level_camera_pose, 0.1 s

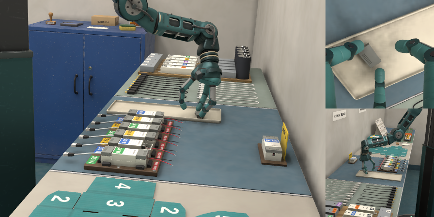R 128 430 1470, -26 97 -2, -56 -13 82, 56, tips 0 -36 152, 31 18 152, -32 18 152. Base. Camera 462, 1 28 96, 100 -5 0
R532607618474597498444487582056t500500500i500500500m500500500 B500500500

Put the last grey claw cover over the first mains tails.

R532609617474597498444487582049t500504500i496498500m504498500
